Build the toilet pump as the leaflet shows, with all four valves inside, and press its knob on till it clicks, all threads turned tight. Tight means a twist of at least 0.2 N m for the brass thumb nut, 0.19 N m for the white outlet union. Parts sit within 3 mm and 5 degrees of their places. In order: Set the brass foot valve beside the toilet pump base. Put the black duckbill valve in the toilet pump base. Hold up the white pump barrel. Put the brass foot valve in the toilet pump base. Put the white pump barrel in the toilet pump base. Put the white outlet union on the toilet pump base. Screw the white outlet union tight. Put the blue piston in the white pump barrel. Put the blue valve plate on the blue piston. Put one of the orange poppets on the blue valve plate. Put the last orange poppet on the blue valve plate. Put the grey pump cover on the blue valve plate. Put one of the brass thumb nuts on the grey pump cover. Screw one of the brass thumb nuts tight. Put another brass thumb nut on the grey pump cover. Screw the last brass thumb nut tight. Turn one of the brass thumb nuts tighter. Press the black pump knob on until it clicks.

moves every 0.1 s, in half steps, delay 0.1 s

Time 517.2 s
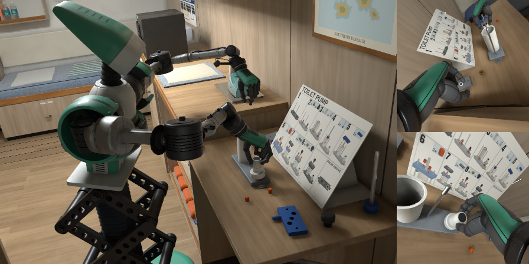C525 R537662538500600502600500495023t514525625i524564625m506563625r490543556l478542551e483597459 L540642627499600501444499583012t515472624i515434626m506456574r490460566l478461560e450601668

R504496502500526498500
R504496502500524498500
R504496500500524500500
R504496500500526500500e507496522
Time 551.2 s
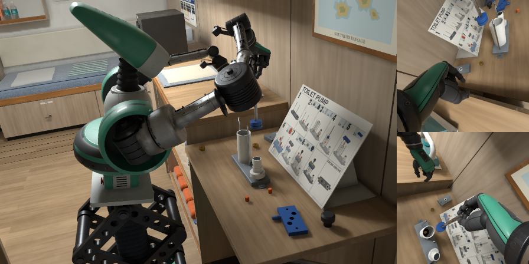C525 R541595572501600501564499577000t514541624i525559626m506551624r490543556l478542551e519571470 L527642637499600500421499562012t515472624i515434626m506456574r490460566l478461560e427601648

hold
Rt504514495i496486495
hold
hold
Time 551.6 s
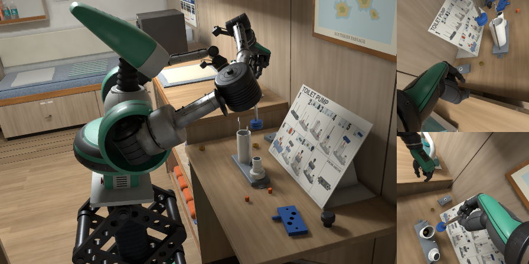C525 R541595572501600501564499577000t514541624i524559626m506551624r490543556l478542551e519572470 L527642637499600500421499562012t515472624i515434626m506456574r490460566l478461560e427601648

R494498498
R491498497502500501500
R487498495503500499500t505515494i498486494m500501500
R483500494
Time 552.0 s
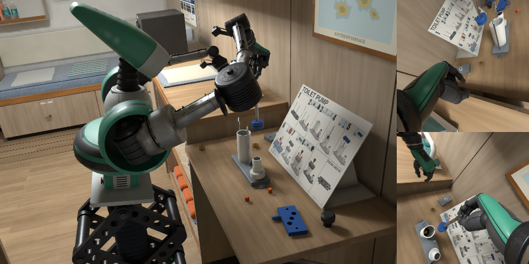C525 R540595571500600501564499577000t514540624i523559626m506550624r490543556l478542551e519572469 L527642637499600500421499562012t515472624i515434626m506456574r490460566l478461560e427601648

R479500492503500499500
R476500491504500500500
R473500492
R472502490503502499500t505514495i496485494m500499500
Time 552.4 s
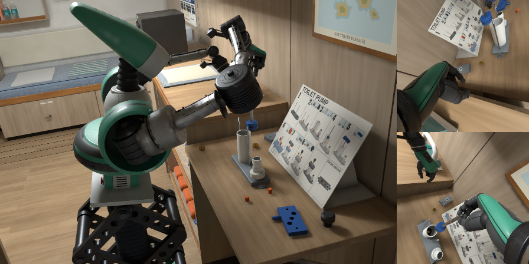C525 R535596570501600504564496577000t515541624i525559626m506551624r490543556l478542551e519572466 L527642637499600500421499562012t515472624i515434626m506456574r490460566l478461560e427601648

R472502490503500499500
R474500490503500499500
R479500492503500499500
R483500494m500501501
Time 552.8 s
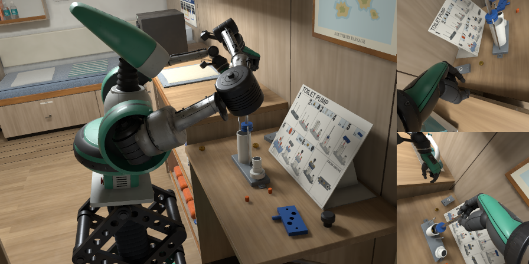C525 R531596568502600505564495577000t515540624i524559626m506550624r490543556l478542551e519572464 L527642637499600500421499562012t515472624i515434626m506456574r490460566l478461560e427601648

R486500497502500501500
R490498498
R494498498
R497498497
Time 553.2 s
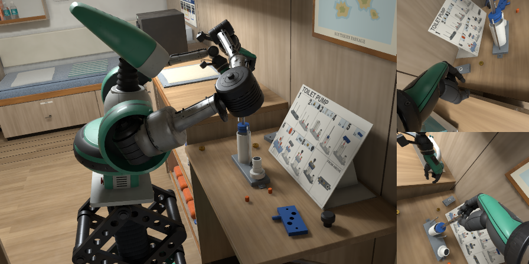C525 R528597568502600507564493577000t515541624i524559626m506551624r490543556l478542551e519572462 L527642637499600500421499562012t515472624i515434626m506456574r490460566l478461560e427601648

hold
hold
hold
hold
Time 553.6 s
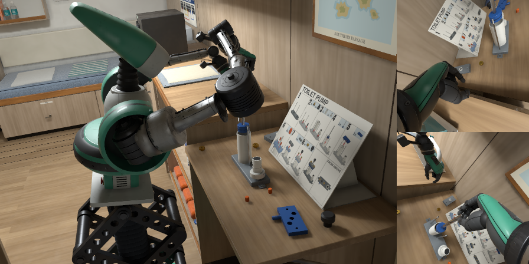C525 R528597567502600507564494577000t515541624i524559626m506551624r490543556l478542551e519572462 L527642637499600500421499562012t515472624i515434626m506456574r490460566l478461560e427601648

hold
R499504504e498496499
R500508506501500498500
R500506504
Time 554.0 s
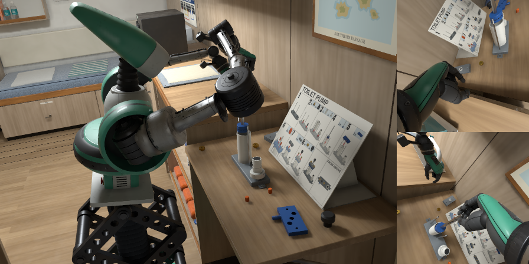C525 R528597568502600506564494577000t515541624i524559626m506551624r490543556l478542551e519571462 L527642637499600500421499562012t515472624i515434626m506456574r490460566l478461560e427601648

R501500503
hold
R500500500
hold
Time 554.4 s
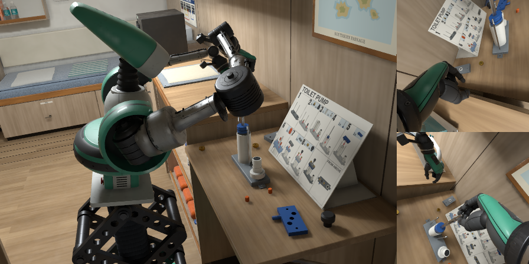C525 R528598568503600507564493577000t515541624i524559626m506551624r490543556l478542551e519572463 L527642637499600500421499562012t515472624i515434626m506456574r490460566l478461560e427601648

hold
hold
R498500499
R499504497
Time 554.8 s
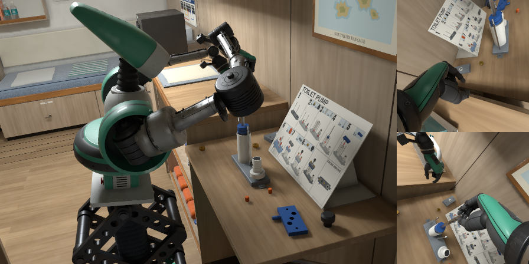C525 R528598568503600507564493577000t515541624i524559626m506551624r490543556l478542551e519572463 L527642637499600500421499562012t515472624i515434626m506456574r490460566l478461560e427601648

R499508497
R501510498i497486495m501502501
R501510498
R501510498
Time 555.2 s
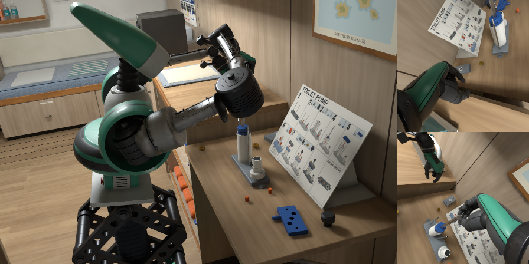C525 R528600568503600507564493577000t515541624i524559626m506551624r490543556l478542551e519572462 L527642637499600500421499562012t515472624i515434626m506456574r490460566l478461560e427601648

R498510499
R498510499t503513495i498485494
R498508499
hold
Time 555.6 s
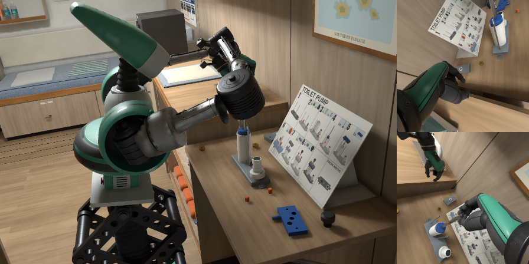C525 R528602568503600507564493577000t515541624i524560626m506551624r490543556l478542551e519573462 L527642637499600500421499562012t515472624i515434626m506456574r490460566l478461560e427601648

Ri497484494
hold
hold
R500514500
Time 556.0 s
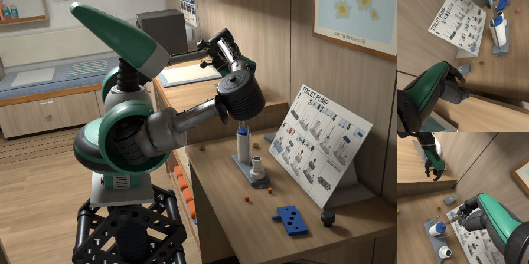C525 R528603568503600507564493577000t515541624i525558626m506551625r490543556l478542551e520574462 L527642637499600500421499562012t515472624i515434626m506456574r490460566l478461560e427601648

R498534499502500501500
R499548497
R499550497e504514489
R499552497e506518489
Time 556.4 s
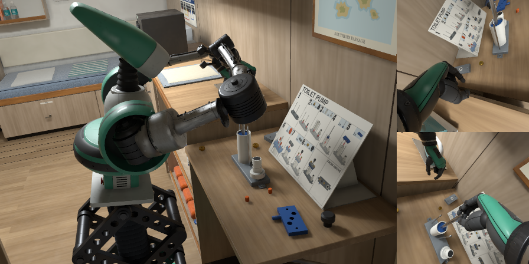C525 R528609568503600508564493577000t514541624i526558626m506552625r490543556l478542551e520576461 L527642637499600500421499562012t515472624i515434626m506456574r490460566l478461560e427601648

R499552497503500499500t505513495e507518494
R499552497
R499552497
R500544500
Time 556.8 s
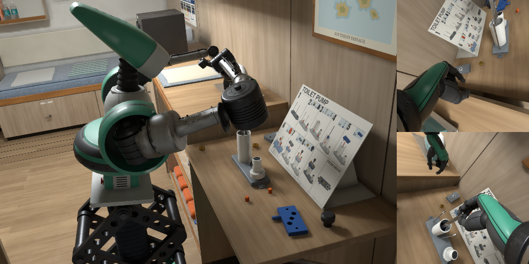C525 R528621568503600509564491576000t514541624i526558626m506552625r490543556l478542551e522581459 L527642637499600500421499562012t515472624i515434626m506456574r490460566l478461560e427601648

R499536497
R498520499
hold
Rt506513495i495486494
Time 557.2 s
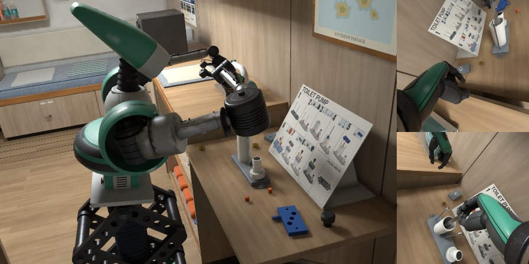C525 R528627568503600509564491576000t514541624i526558626m506552625r490543556l478542551e522584459 L527642637499600500421499562012t515472624i515434626m506456574r490460566l478461560e427601648

hold
hold
R500500500501502498500t503507498i499492497m500501500
Rt499500500i501499500m500501500
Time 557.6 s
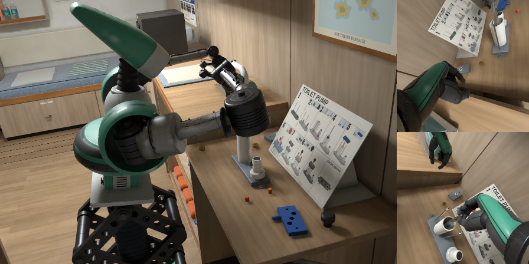C525 R528627568503600509564491576000t515541624i524559626m506551624r490543556l478542551e522584459 L527642637499600500421499562012t515472624i515434626m506456574r490460566l478461560e427601648

Rt500499500i501500500m500502500
Rt500498500i500501500m500503501
Rt500498500i500501500m500504501
R500496500t500497500i500502500m500504501
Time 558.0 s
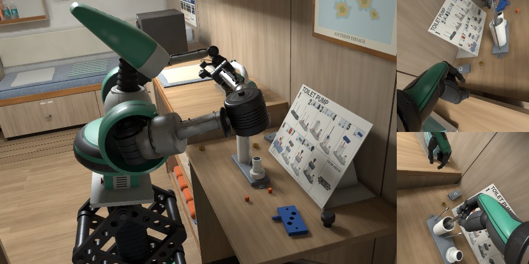C525 R528627568504600509564491576004t515539624i525561626m506553624r490543556l478542551e522584459 L527642637499600500421499562012t515472624i515434626m506456574r490460566l478461560e427601648

R501478498t500491500i500507499m500513501r500500503l500499503
R501460496t500486500i499512499m500517500r500499504
R510460480499504502500t500482500i499515499m500519500r500497505l501498506
R519478460499510502500t500481500i499517500m500518500r500498505l500499503e492490463
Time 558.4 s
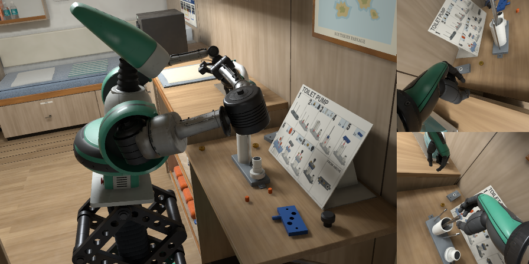C525 R529621566504600509565491575031t514525624i524572625m506570625r490541560l478541554e522582458 L527642637499600500421499562012t515472624i515434626m506456574r490460566l478461560e427601648

R531510435501516503500t501481500i499517500m500517500r499500504l501498503e491506439
R536540415501520503500t501483500i500516500m500516500r500501503l501499503e488522423
R538562405500522504500i500508500r500500502e485534415
R536564404499522504500t500494500r500500502l500500502e479530420
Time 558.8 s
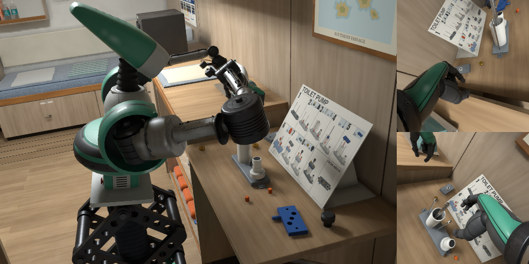C525 R535627551503600509574491566071t515505624i524592625m506590625r490541564l479539558e519585444 L527642637499600500421499562012t515472624i515434626m506456574r490460566l478461560e427601648

R534566404499522504500
R532564403499524504500r500499501l500500501
R528564402500524504500
R526562401501526503500
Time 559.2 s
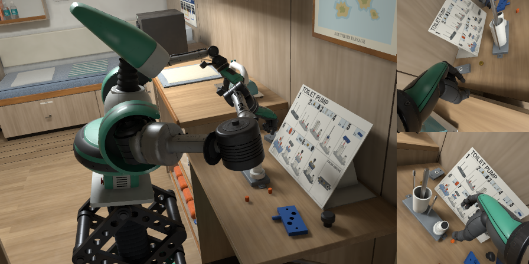C525 R542640532502600509584494554074t515502624i524591625m506591625r490540566l479539559e513592428 L527642637499600500421499562012t515472624i515434626m506456574r490460566l478461560e427601648

R525560398499526502500e451526431
R524558396499528504500e446522433
R520556394500528504500e440522437
R518556394500530504500
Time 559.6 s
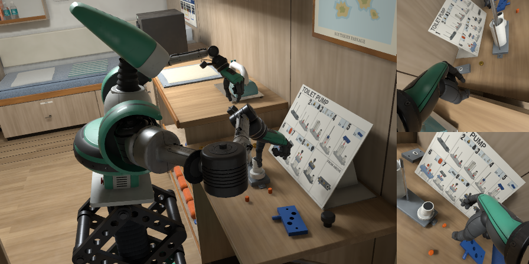C525 R547652511501600510593495536074t515502624i524591625m506591625r490540566l479539559e502598414 L527642637499600500421499562012t515472624i515434626m506456574r490460566l478461560e427601648

R516552393501530503500
R516552393501530503500
R516552393501528503500
R518554396501526503500
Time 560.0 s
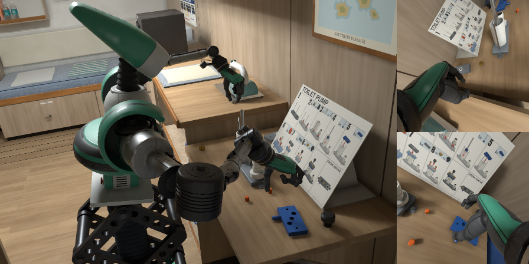C525 R550662492501599511598497519074t515502624i524591625m506591625r490540566l479539559e492601406 L527642637499600500421499562012t515472624i515434626m506456574r490460566l478461560e427600648

R518556406501516503500
R519554422
R517542444
R513528464
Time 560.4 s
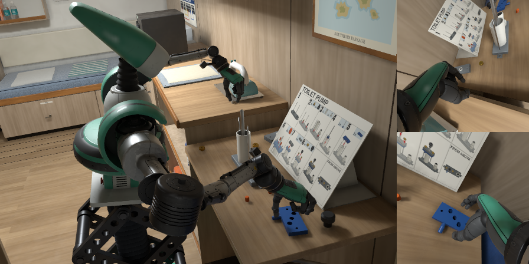C525 R554673474501599512599498510074t515502624i524591625m506591625r490540566l479539560e481603400 L527642637499600500421499562012t515472624i515434626m506456574r490460566l478461560e427600648

R506514483
R503506493
R501502498
hold
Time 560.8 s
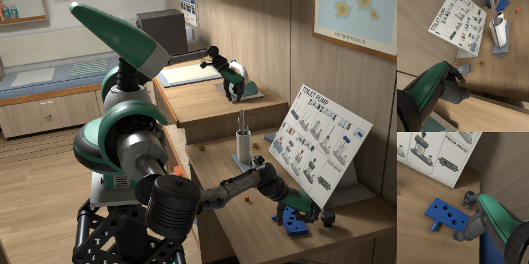C525 R556676471501599512599498510074t515502624i524591625m506591625r490540566l479539560e479603399 L527642637499600500421499562012t515472624i515434626m506456574r490460566l478461560e427600648

hold
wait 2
R498510499497500501500t500501500m500499500
R499520497t500506500i499498500m500497500l500500499
R501524498t500503500i500498500m500498500l500501500
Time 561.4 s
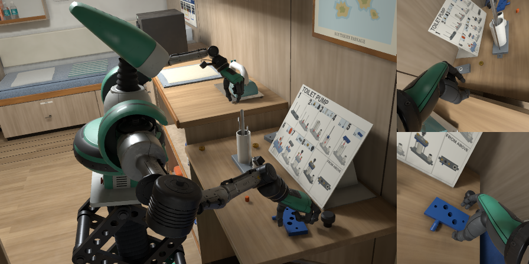C525 R555678471500599510599499510072t515504624i524591625m506590625r490540566l479539559e480604399 L527642637499600500421499562012t515472624i515434626m506456574r490460566l478461560e427600648

R503518499t500504500i500498500m500498500
R500510500t500499500i500498500l500500501
hold
hold
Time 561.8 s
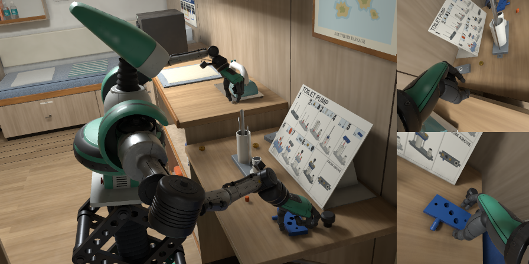C525 R556680471501599510599498510068t515506624i524589625m506589625r490540566l478539560e480604399 L527642637499600500421499562012t515472624i515434626m506456574r490460566l478461560e427600648

hold
Rt500503500i500498500m500497500
Rt500509500i500492500m500491500
Rt500512500i500488500m500488500
Rt500512500i500488500m500488500
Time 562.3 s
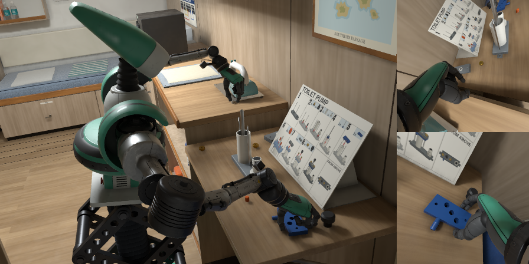C525 R556680471501599510599498510059t515510624i524584626m506585625r490540566l478539560e480604399 L527642637499600500421499562012t515472624i515434626m506456574r490460566l478461560e427600648

Rt500505500i500497500
Rt501510499i499496499m500498499r500501499l501500499
Rt502521497i499491499m500494499r500500497l501500497
Rt502529494i499487498m500489498
Ri499486498m499488498r500500497l501500497
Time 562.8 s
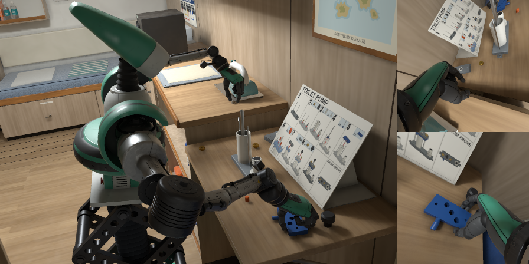C525 R556680471501599510599498510051t515514624i524580625m506581625r490540564l479539558e480604399 L527642637499600500421499562012t515472624i515434626m506456574r490460566l478461560e427600648

Rt502529493i499483497m499485497r500500497l501500497
Rr500500497
Rr500500497l500500498
Rr500500497l500500498
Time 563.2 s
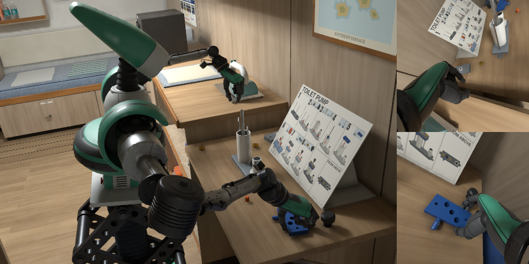C525 R556680471501599510599498510050t515515624i524580625m506580625r491540561l480539555e480604399 L527642637499600500421499562012t515472624i515434626m506456574r490460566l478461560e427600648

hold
R500492500r500501498l500501498
R500476500
R500456511
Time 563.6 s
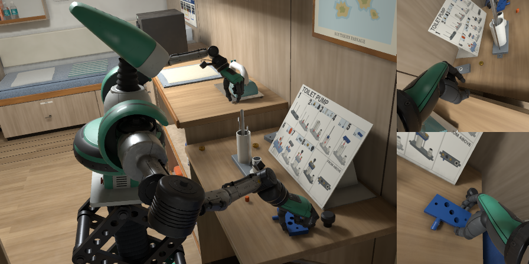C525 R556679471500599510600499510050t515515624i524580625m506580625r491540558l479540553e480604399 L527642637499600500421499562012t515472624i515434626m506456574r490460566l478461560e427600648

R497442526m500486497r499501499l500501499
R492434550502496501500
R488430572
R484430588502494501500r500501499l500501499e552484526
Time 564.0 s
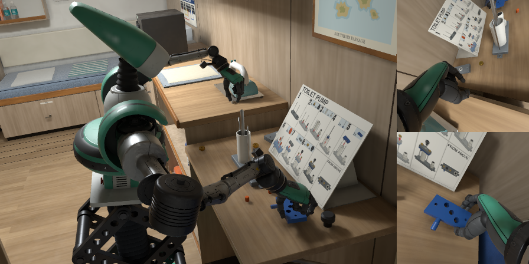C525 R555670475500599511599499510050t515515624i524580625m506580625r490541557l479541552e481603400 L527642637499600500421499562012t515472624i515434626m506456574r490460566l478461560e427600648

R480432595
R478432594502496501500
R473434595502494501500r500502499
R475432591502494501500e563472549
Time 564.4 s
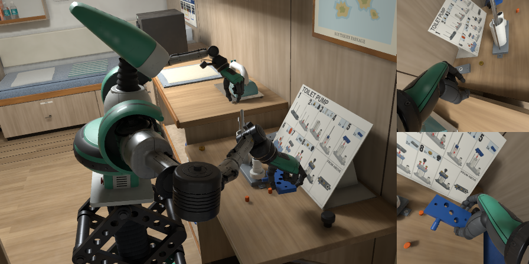C525 R550654496499599512599499514050t515515624i524580625m507580625r490542556l478542551e495599408 L527642637499600500421499562012t515472624i515434626m506456574r490460566l478461560e427600648

R475432591502496501500e564466558
R475430591502496501500e560464561
R475428591504494501500e555464565
R473428588504494501500
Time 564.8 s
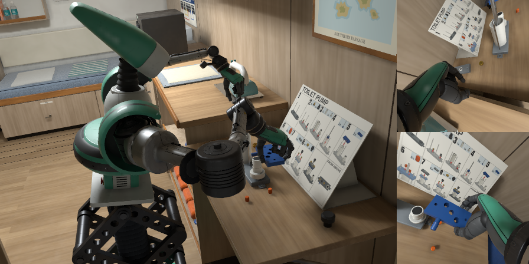C525 R545641514499599513598499517050t515515624i524580625m507580625r490543555l478542551e507592420 L527642637499600500421499562012t515472624i515434626m506456574r490460566l478461560e427601648

R474424586503494499500
R474424586503494499500
R474426586504494501500e533456578
R475432589504494501500e526456584
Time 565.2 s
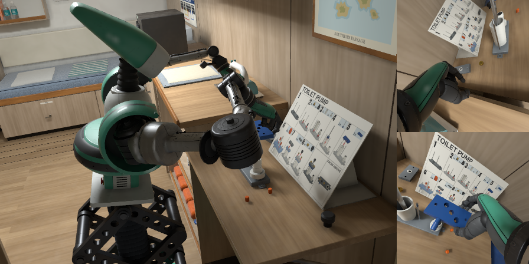C525 R539626532498599514598499522050t515515624i524580625m507580625r490543555l478542551e516584435 L527642637499600500421499562012t515472624i515434626m506456574r490460566l478461560e427601648

R475442595504494501500e523460592
R477464596e521472593
R478492592503496499500e518486590
R483512575e513498573
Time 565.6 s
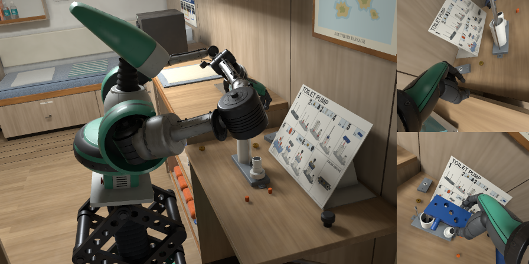C525 R534616551496599516597500525050t515515624i524580625m507580625r490543555l478542551e520578454 L527642637499600500421499562012t515472624i515434626m506456574r490460566l478461560e427601648

R487512553e506496553
R490512528
R493506512
R499500504
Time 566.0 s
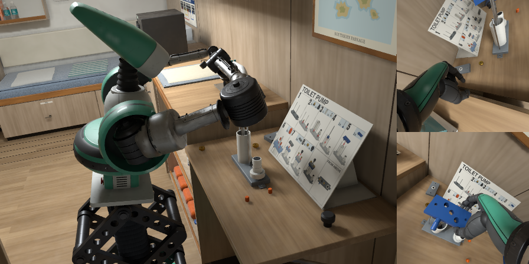C525 R532619561497599516597499526050t515515624i524580625m507580625r490543555l478542551e521578461 L527642637499600500421499562012t515472624i515434626m506456574r490460566l478461560e427601648

R499500502t504529493
hold
hold
hold
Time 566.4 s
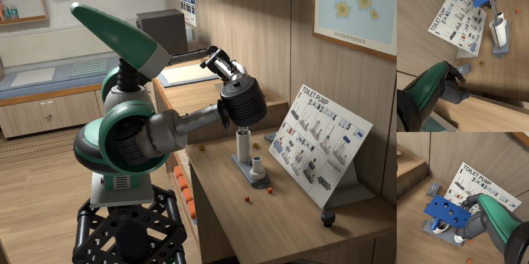C525 R532619561497599516597499526050t516515624i524580625m507580625r490543555l478542551e521578461 L527642637499600500421499562012t515472624i515434626m506456574r490460566l478461560e427601648

hold
R499500497498502499500
R494502498496502499500t501530493
R493506497494502498500
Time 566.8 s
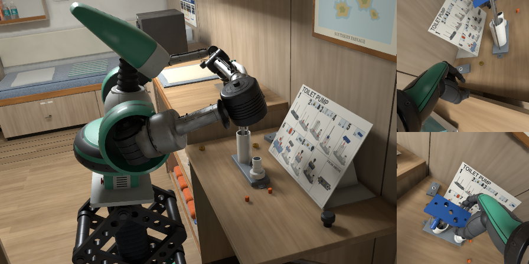C525 R531619561497599516597499525050t517515624i524580625m507580625r490543555l478542551e521578462 L527642637499600500421499562012t515472624i515434626m506456574r490460566l478461560e427601648

R494508498
R496510499
R498510499
R500512500
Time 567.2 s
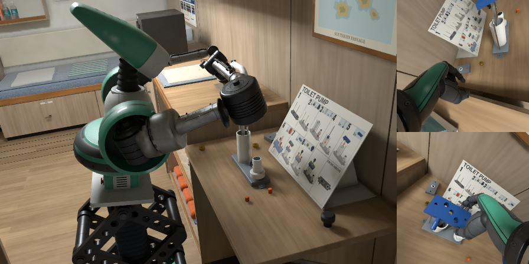C525 R530622561498599513597499524050t516515624i524580625m507580625r490543555l478542551e521578463 L527642637499600500421499562012t515472624i515434626m506456574r490460566l478461560e427601648

R500510500
R500510500
R500510500
R500512500
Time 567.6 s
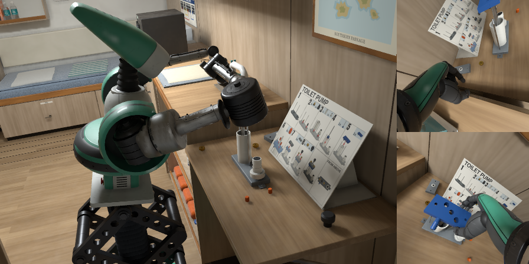C525 R530624561498599513597499524050t516515624i524580625m507580625r490543555l478542551e521579463 L527642637499600500421499562012t515472624i515434626m506456574r490460566l478461560e427601648

R498512499
R498510499
R501510498
R501510498
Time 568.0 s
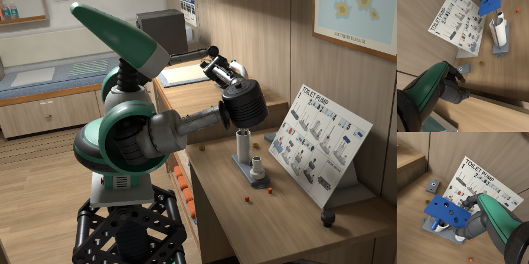C525 R530626561498599514597499524050t516515624i524580625m507580625r490543555l478542551e522580463 L527642637499600500421499562012t515472624i515434626m506456574r490460566l478461560e427601648

R500512500
R498512499
R498512499
R500510500
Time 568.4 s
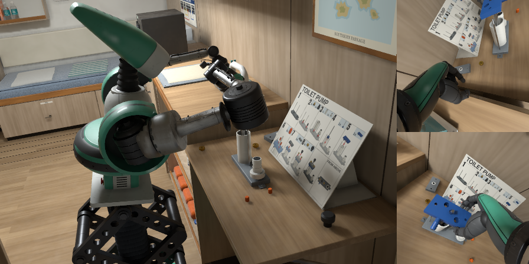C525 R530629561498599513597499524050t516515624i524580625m507580625r490543555l478542551e522581463 L527642637499600500421499562012t515472624i515434626m506456574r490460566l478461560e427601648

R500510500
R500510500
R498510499
R500510500
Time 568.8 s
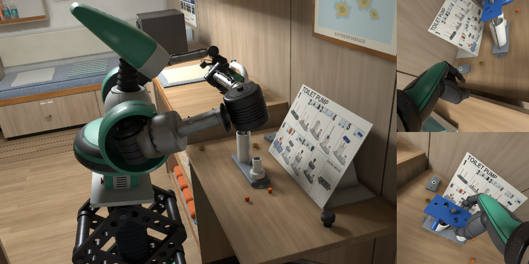C525 R530631561498599513597499524050t516515624i524580625m507580625r490543555l478542551e522582463 L527642637499600500421499562012t515472624i515434626m506456574r490460566l478461560e427601648

R500512500
R500512500
R498510499e500500500
R498510499e499498502
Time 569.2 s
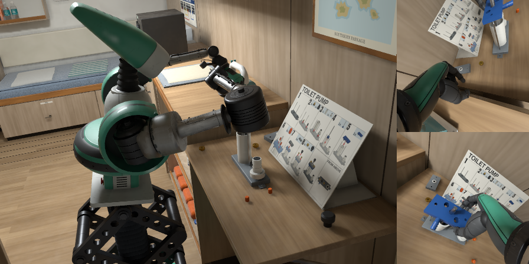C525 R530634561498599513597499524050t516515624i524580625m507580625r490543555l478542551e523583463 L527642637499600500421499562012t515472624i515434626m506456574r490460566l478461560e427601648

R498510499
R498512499
R500510500
R498512499
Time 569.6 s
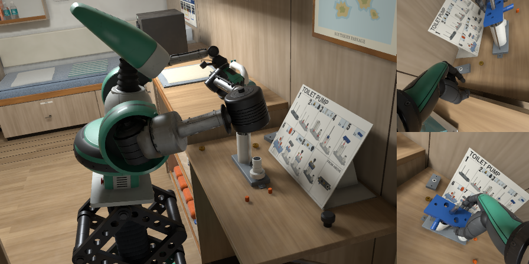C525 R530636561498599513597499524050t515515624i524580625m507580625r490543555l478542551e523584463 L527642637499600500421499562012t515472624i515434626m506456574r490460566l478461560e427601648

R498510499
R498510499
R498510499
R498512499
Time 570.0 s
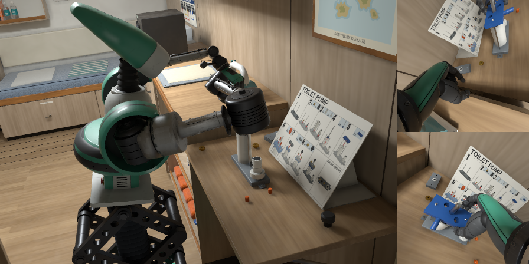C525 R530639561498599513597499524050t515515624i524580625m507580625r490543555l478542551e523585463 L527642637499600500421499562012t515472624i515434626m506456574r490460566l478461560e427601648

R498512499
R498512499
R498510499
R498510499
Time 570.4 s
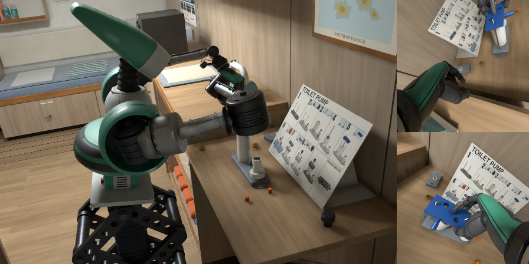C525 R530641561498599514597499524050t515515624i524580625m507580625r490543555l478542551e523586464 L527642637499600500421499562012t515472624i515434626m506456574r490460566l478461560e427601648

R498510499
R498512499
R498512499
R498510499
